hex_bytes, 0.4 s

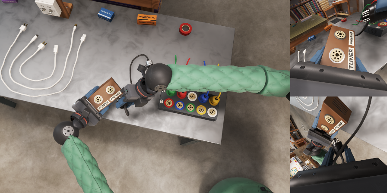R -77 794 193, -60 76 -24, 75 64 18, 32. L -171 866 246, 52 36 77, 59 50 -63, 75. Camera 967, 1 96 27, 100 -1 0

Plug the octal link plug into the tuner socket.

7F76B58B59086F0B25CBB8BE7B47D8A9782098F691
